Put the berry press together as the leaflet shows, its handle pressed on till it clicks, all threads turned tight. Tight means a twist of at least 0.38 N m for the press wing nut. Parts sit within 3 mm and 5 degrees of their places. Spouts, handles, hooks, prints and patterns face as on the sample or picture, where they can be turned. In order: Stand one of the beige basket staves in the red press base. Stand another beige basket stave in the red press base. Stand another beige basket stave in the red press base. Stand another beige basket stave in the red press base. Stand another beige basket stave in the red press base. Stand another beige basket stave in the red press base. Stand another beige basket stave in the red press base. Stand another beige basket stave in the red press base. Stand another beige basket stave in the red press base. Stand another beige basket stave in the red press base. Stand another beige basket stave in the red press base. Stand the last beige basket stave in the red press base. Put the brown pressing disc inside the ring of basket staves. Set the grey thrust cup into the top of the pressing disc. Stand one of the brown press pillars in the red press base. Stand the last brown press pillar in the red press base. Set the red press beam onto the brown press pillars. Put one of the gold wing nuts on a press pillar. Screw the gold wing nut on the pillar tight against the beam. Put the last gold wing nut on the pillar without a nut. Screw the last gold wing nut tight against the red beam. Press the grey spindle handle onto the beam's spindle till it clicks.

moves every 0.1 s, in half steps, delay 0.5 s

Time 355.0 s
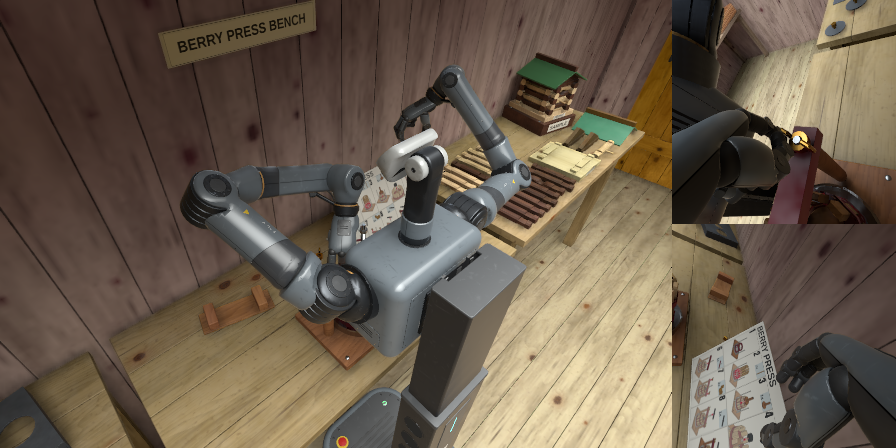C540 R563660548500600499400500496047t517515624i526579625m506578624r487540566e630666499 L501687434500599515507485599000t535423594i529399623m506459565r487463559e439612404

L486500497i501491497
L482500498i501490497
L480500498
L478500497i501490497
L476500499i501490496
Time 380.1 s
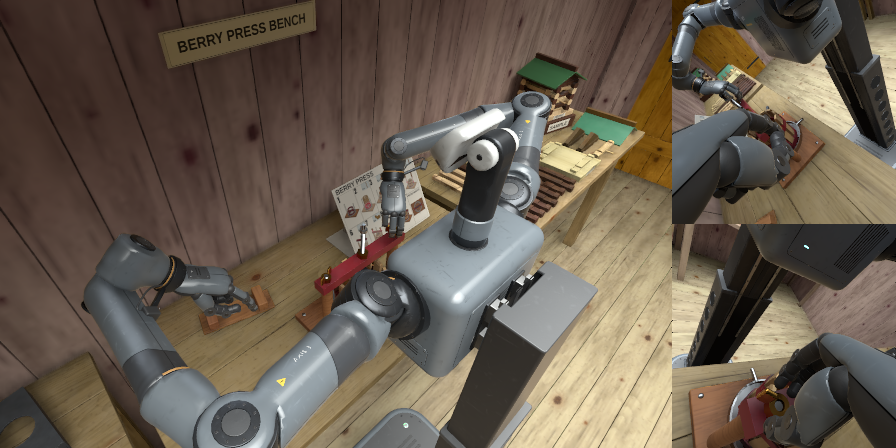C540 R544687467501600499490499401031t517522624i526570625m506571625r487540566e625611489 L443660373500600500411500454000t535423594i530390621m506459565r487463559e472621298

hold
hold
hold
Rt506503500i501506500m500501500
Rt531517496i503527499m500512503r500499508
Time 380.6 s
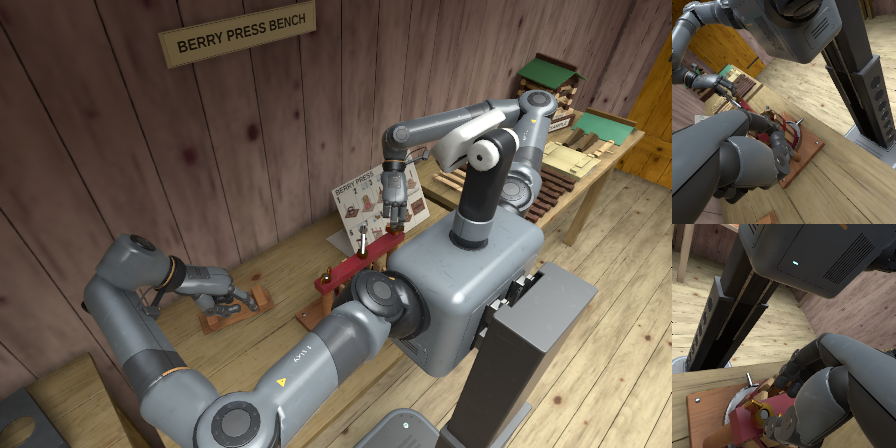C540 R544679467501600499490499401031t517523624i526570625m506571625r487540567e626610488 L443660373500600500411500454000t535423594i530390621m506459565r487463559e472621298

Rt549537484i505548490m500546501r500512536
Rt544554467i506555479m500564489r496555551
Rt515559457i504539478m500561475r492597523
Rt488546466m500536477r492584495
Rt488522484i501508493m500511491
Rt495505497m500498502r499512490
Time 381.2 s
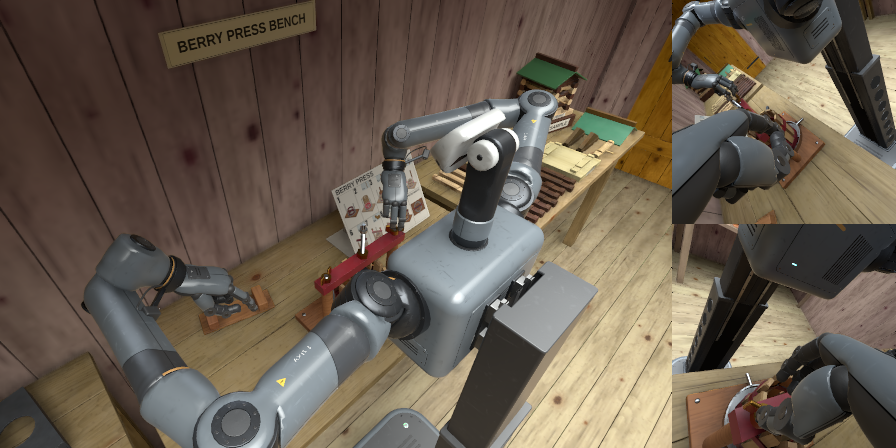C540 R544679467501600499490499401039t550539620i528599623m506590629r487540581e626610488 L443660373500600500411500454000t535423594i530390621m506459565r487463559e472621298

Rt497495507i499494506m500472517r501495504
Rt491489514i498484513m500419512r505445518
Rt482483515i498481514m500400471r508405492
Rt477484511i498481512m500429444r507416451
Rt484490505i499487507r502459441
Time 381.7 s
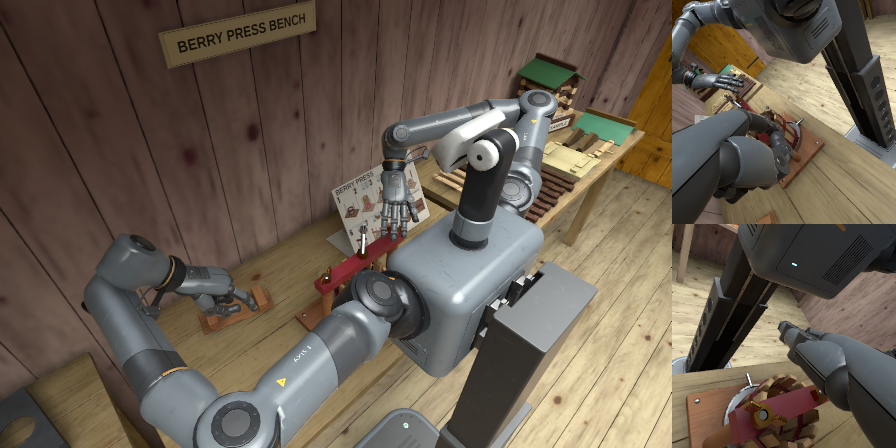C540 R544679467501600499490499401027t563600576i533640600m506648607r479639602e626610488 L443660373500600500411500454000t535423594i530390621m506459565r487463559e472621298

Rt493495502i499491504
Rt497497501m500500493
Ri500498501m500501495
R496502509504500501500t498499500
R487504524511500498500
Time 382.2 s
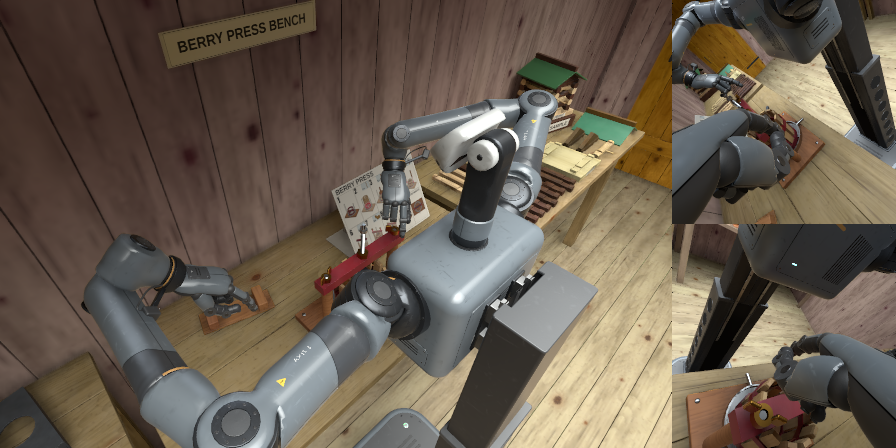C540 R544679467501600499490499401000t539580594i530615619m506540573r487537570e626610488 L443660373500600500411500454000t535423594i530390621m506459565r487463559e472621298

R482506533515500497500
R480506535515500497500
R483510531513500499500
R488512526513500499500
R493518515
